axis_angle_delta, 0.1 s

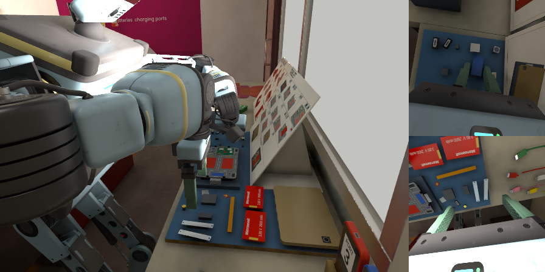R 389 -186 133, -1 0 -100, -1 -100 0, 110. L 441 324 28, 7 57 -82, 99 -12 0, 31. Base. Camera 491 -656 460, -16 90 -40, 99 15 -4

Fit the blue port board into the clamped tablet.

left position: 0.0 0.0 0.0; rotation: 0.24 -0.69 0.68 0.4
base: 0.0 0.0 0.0
